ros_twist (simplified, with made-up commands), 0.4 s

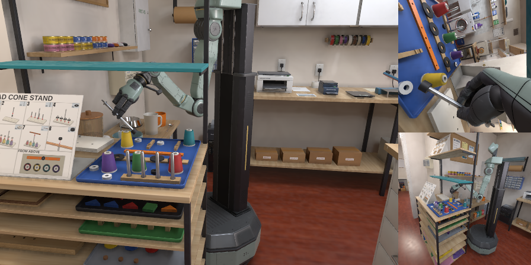R 609 35 998, 54 -32 -78, 61 78 11, 6, tips 19 44 149, 31 68 150, 8 69 149, -14 52 67. Base. Camera 1096 1293 1327, -57 -76 -31, -80 60 0

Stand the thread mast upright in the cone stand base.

twist: {linear: {x: 0.117, y: -0.127, z: 0.047}, angular: {x: -0.48, y: -0.49, z: 0.01}}
gripper: {position: 0.000}
thumb: {thumb_x: 0.000, thumb_y: 0.000, thumb_z: 0.000}
index: {index_x: 0.000, index_y: 0.000, index_z: 0.000}
middle: {middle_x: 0.000, middle_y: 0.000, middle_z: 0.000}
ring: {ring_x: 0.000, ring_y: 0.000, ring_z: 0.000}
cmd_vel: {linear: {x: 0.000, y: 0.000}, angular: {z: 0.000}}
